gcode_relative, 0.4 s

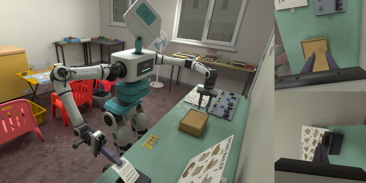R 406 -563 908, 98 1 -21, -21 0 -98, 0. L 556 151 918, 0 0 -100, 100 3 0, 44. Base. Camera 764 -951 1520, -52 73 -44, 80 60 5

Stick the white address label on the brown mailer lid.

T1 G91 G1 X-3.0 Y-0.3 Z9.4
